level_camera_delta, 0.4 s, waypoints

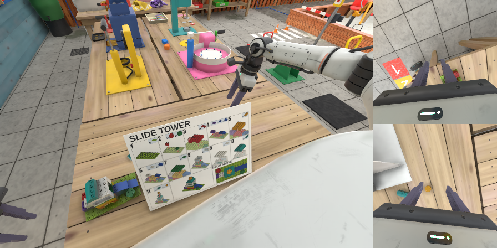R 211 483 536, -18 98 1, 8 0 100, 76. L -452 506 47, 0 100 0, -13 0 99, 40. Base. Head -29 50. Camera 610, 0 77 64, 100 0 0

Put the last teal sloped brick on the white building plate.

R580530430502513510500 L500500500500501500500 B500500500
